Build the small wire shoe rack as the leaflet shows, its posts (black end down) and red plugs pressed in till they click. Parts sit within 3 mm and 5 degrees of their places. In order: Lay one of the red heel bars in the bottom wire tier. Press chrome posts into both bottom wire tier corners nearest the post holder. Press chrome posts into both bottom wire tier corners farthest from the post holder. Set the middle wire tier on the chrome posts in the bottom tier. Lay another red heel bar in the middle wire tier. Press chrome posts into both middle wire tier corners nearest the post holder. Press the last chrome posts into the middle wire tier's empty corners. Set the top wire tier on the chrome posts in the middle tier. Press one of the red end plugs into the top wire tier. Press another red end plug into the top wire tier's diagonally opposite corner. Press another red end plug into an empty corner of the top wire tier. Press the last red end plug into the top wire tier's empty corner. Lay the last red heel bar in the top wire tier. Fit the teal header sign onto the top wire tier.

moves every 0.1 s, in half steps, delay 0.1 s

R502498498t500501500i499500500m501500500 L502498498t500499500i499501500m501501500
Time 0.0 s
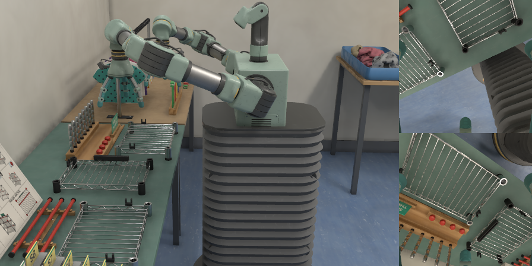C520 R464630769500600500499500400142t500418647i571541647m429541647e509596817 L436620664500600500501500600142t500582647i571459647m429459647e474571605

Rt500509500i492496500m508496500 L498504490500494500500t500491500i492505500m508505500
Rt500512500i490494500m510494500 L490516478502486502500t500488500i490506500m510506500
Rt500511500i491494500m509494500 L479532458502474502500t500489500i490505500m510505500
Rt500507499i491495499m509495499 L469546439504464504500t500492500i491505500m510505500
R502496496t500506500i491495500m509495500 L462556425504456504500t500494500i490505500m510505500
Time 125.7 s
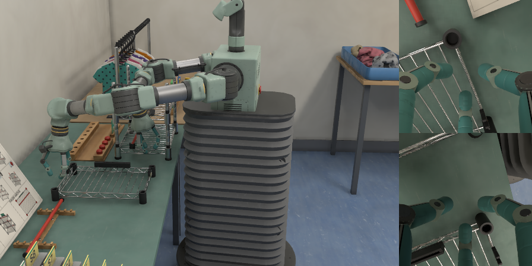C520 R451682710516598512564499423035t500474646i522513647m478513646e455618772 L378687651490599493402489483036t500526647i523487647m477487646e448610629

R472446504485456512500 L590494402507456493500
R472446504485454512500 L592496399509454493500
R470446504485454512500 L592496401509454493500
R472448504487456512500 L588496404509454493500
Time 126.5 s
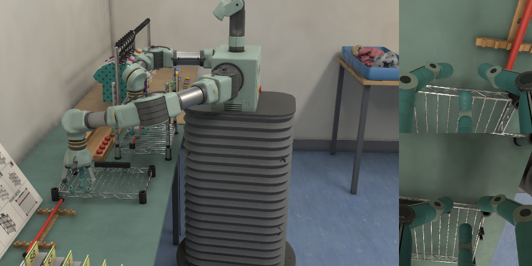C520 R441667710500600501592500460035t500474646i522513647m478513646e454605779 L405686621499600500420499440036t500526647i523487647m477487646e471609602

R496490502496492502500
hold
hold
R504496501500500500500
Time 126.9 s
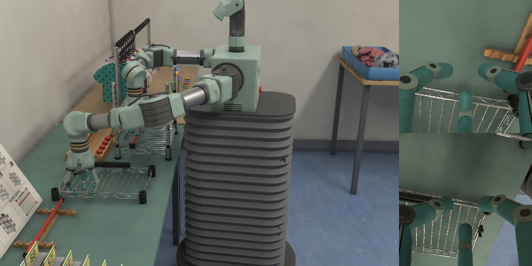C520 R441666710499600500593500464035t500474646i522513647m478513646e454604779 L406686619500600500422500437036t500526647i523487647m477487646e473609601

hold
B499502498
R502498502 B495508490
B489518477
B484529464
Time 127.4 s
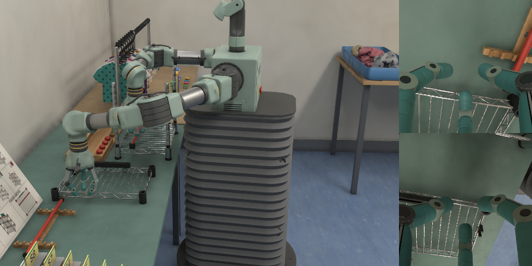C520 R441666710500600499592500461035t500474646i522513647m478513646e457604778 L405686621500600500420500440036t500526647i523487647m477487646e471609600

B479538454
B475546445
B471553436
B470558430
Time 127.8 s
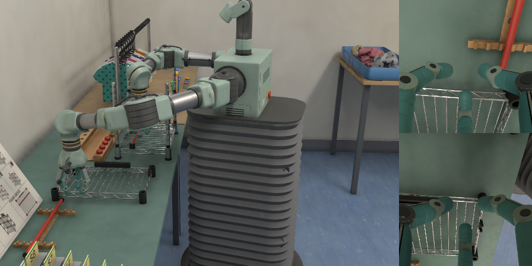C520 R446666707499600500586500450035t500474646i522513647m478513646e467604774 L398686622500600500413500450036t500526647i523487647m477487646e463610595

B468561425
B468563423
B467563423
B468562426
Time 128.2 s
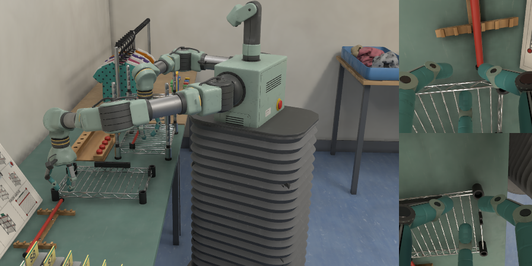C520 R453666700500600500572500430035t500474646i522513647m478513646e491604759 L386686630500600500404500472036t500526647i523487647m477487646e440610588

B469558430
B472553436
B476546444
B480538453
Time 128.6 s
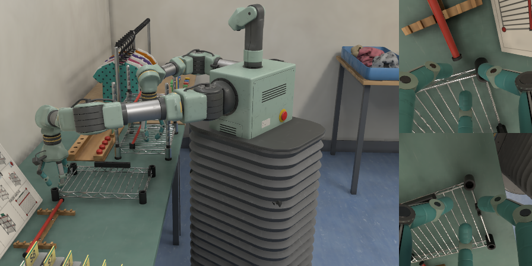C520 R457666694500600500558501418035t500474646i522513647m478513646e506604745 L378686637500600500400500490036t500526647i523487647m477487646e423609586

B484529464
B489519476
B494509489
hold
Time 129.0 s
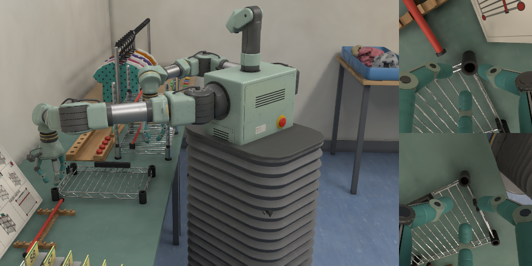C520 R458666692500600500551500414035t500474646i522513647m478513646e511604740 L375686641500600500400500498036t500526647i523487647m477487646e417609587

hold
hold
hold
hold
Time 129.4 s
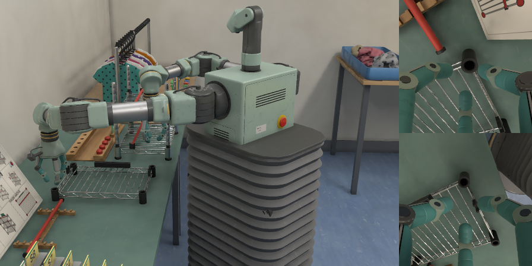C520 R458666692500600500551500414035t500474646i522513647m478513646e511604739 L375686641500600500400500498036t500526647i523487647m477487646e416609586

hold
hold
hold
R501522501 L503502503
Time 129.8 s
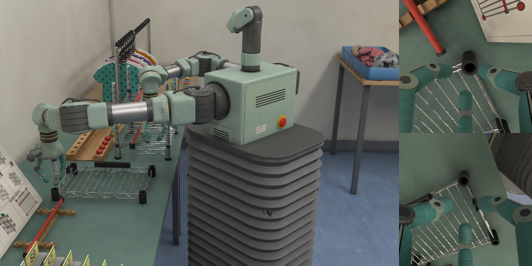C520 R458666692500600500551500414035t500474646i522513647m478513646e511604739 L375686641500600500400500498036t500526647i523487647m477487646e417609586

R501550501 L500508503
R501588501 L500514503
R500610503 L500516506
R501612504 L499516507500502500500
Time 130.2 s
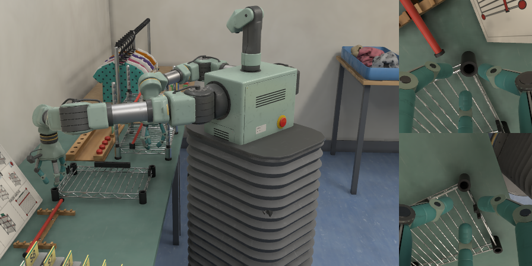C520 R458678692500600500551500414035t500474646i522513647m478513646e511612738 L375689641500600500400500498036t500526647i523487647m477487646e416610587

R501600504 L499518507
R503576503 L501524504
R503558500 L503530503
R503544500 L503534500
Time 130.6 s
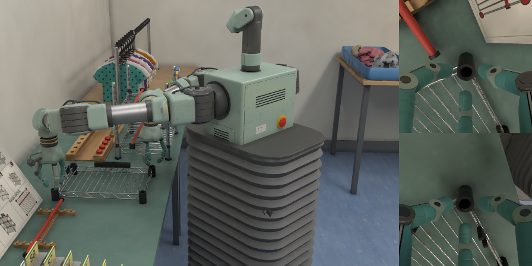C520 R457693693500600500551500414035t500474646i522513647m478513646e511622737 L374693642501600500400501499036t500526647i523487647m477487646e416612589

R501536499 L503534500
R503524500 L503522500
hold
hold
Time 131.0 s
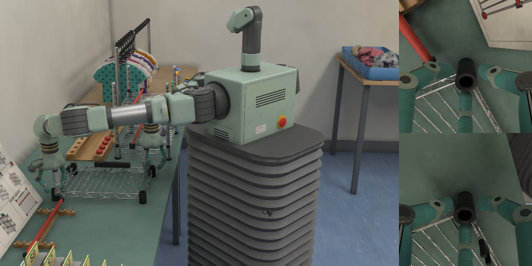C520 R457698693500600500551500414035t500474646i522513647m478513646e511625737 L375698642501600500400501499036t500526647i523487647m477487646e416614590

Rt500503500i496498500m503498500 Lt500495500i496502500m503502500
Rt500504500m504498500 Lt500494500m504502500
R503498500t500504500i496498500 L501498499t500494500i495502500m504502500
Rt500504500i496498500m504498500 Lt500495500i495503500m504502500
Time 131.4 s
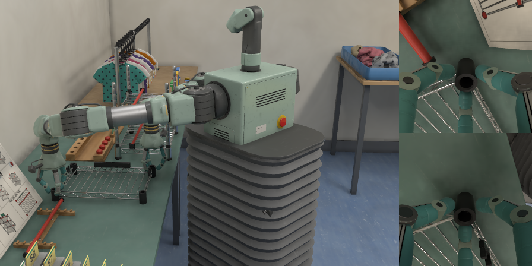C520 R457698693500600500551500414029t500478646i519511647m480511647e511625737 L375698642500600500400500499029t500522647i520489647m480488646e416615590

Rt500504500i496498500m504498500 Lt500500499m504502500
R503498500t500502499i496498498m504498498 Lt500495498i495503498m504503498
Rt500508496i488493493m513493493 Lt500487494i486508492m514509493
Rt500515493i480488488m521489488 Lt500481491i480512487m519512488
Rt500517492i478488487m522488487 Lt500483492i482511489m518511489
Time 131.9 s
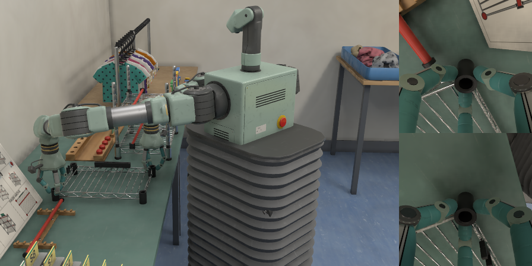C520 R457698693500600500551500414022t500481646i516509646m483509646e511625737 L374698642500600500400500499022t500519646i516490646m483490646e416615590

Rt500515492i480489487m520489488 Lt500484492
Li483512489m518511489
hold
Rt500514493i480489488
Lt500482491i481513487m520512487
Lt500480490i478515485m523514485
Lt500478488i476516483m525515483
Lt500477487i474517481m527516481
Li475517481
hold
hold
R503494500
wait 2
R503474500 L506472500
R503450500 L506448500
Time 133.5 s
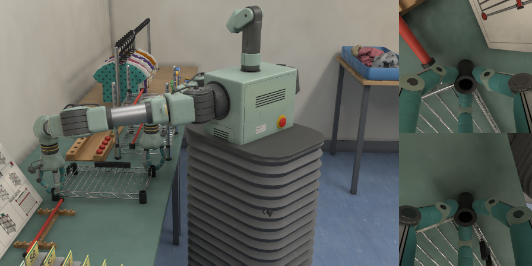C520 R457698693500600500551500414021t500482645i516509645m483509646e511625737 L374698642500600500400500499020t500518646i515491645m484490646e416615590

R500422503500498500500 L506420497501498501500
R500404506500496500500 L508402494501496501500
R496386510500492500500t500517491i477488485m522487486 L511384489500492500500t500476486i475518481m528516480
R492372514500490500500t500520489i474487482m525486483 L514372483500490500500
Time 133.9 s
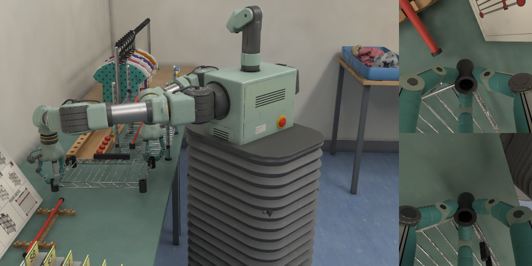C520 R457684693500600500553500415021t500482645i516508645m483509645e511615738 L375684641500600500400500497020t500518646i515491645m483491646e417609586

R490366518500486500500t500522488i471485480m527484481 L516364482500488500500
R490364518500486500500 L518364482500486500500
R490364518500486500500 L518364482500486500500
R489364517500486500500 L520364480500486500500
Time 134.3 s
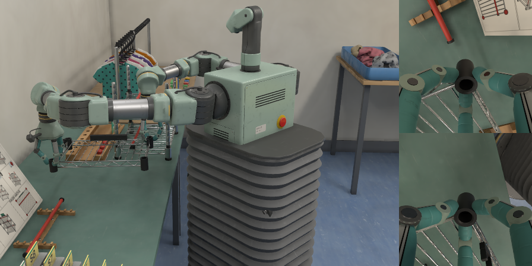C520 R455663697500600500559500420020t500482645i516508645m484509645e511600739 L377663638500600500401500489020t500518646i515491645m483491646e418601581

R487364518500486500500e503416483 L520364480500488500500
R487364518500486500500e504416479 L521364482500488500500
R489364517501486501500 L520364483499486499500
R489364517501488501500 L521364484499486499500
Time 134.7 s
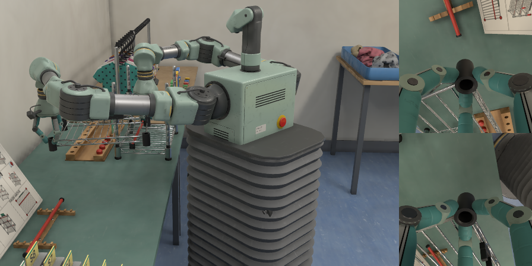C520 R452641700500600500566500425020t500482645i516508645m484509645e513585737 L380641635499600500402499482020t500518646i515491645m483491646e420594578

R487364516501488501500 L521364484500486500500
R489366517500486500500 L524364484500486500500
R497368525500484500500 L534366491500486500500
R509376537499484501500 L549374501500484500500
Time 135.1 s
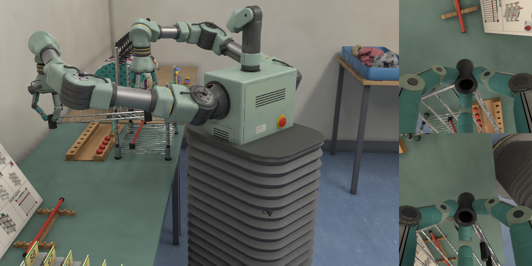C520 R450620703500600500572500430020t500482645i516508645m484509645e514570731 L383620633500600500404500473020t500518646i515491645m484491645e422584578

R531398559499484501500 L576396523500484500500
R554426576499484501500 L599424540500484500500e514452511
R574456590500484500500 L616454556499484499500i476518481m528516479e508466514
R582478596501486501500 L624476565499486499500e501478521
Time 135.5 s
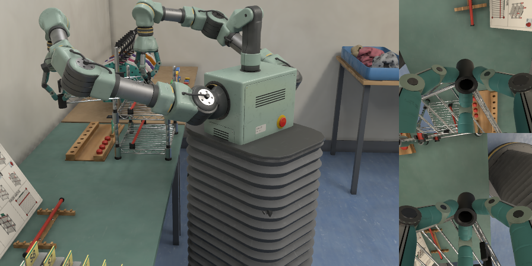C520 R455607711500600499577500436020t500482645i516508645m484509645e520563731 L394607636499600501406500465020t500518646i515491645m484491645e424577579

R586492598501486501500 L627490568499486499500
R588498596500486500500 L627496568501486499500
R588500593500486500500 L627498568501486499500
R588500593501486499500 L627496568501488499500
